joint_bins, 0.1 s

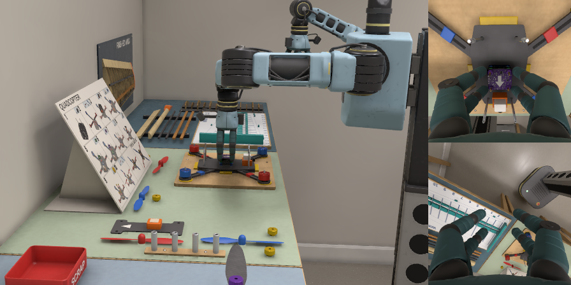R joints 117 98 -91 120 -80 114 70, 326 -424 254, 0 0 -100, -70 71 0, 42, tips 19 -29 131, 19 29 131, -19 29 131, -19 -29 131. L joints 90 15 -104 89 -89 76 -2, 453 5 54, 0 0 -100, 24 -97 0, 40, tips 18 28 131, 19 -28 131, -19 -28 131, -19 29 131. Torso joints 722. Base. Camera 9 1534 509, 29 -92 -26, -95 -31 2

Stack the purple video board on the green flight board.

128 128 128 128 128 128 128 96 128 128 128 128 128 128 128 128 128 128 128 128 130 129 129 129 129 130 128 107 128 128 128 128 127 128 128 127 128 128 129 128 128 128 128 128
